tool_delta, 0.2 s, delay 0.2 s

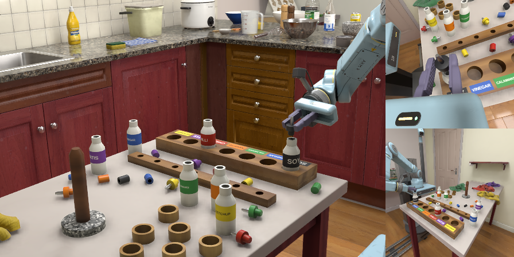R 218 361 1130, -74 31 -59, -63 -1 78, 24. Camera 506, -1 31 95, 100 3 0

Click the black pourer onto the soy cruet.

R493500500501498502476
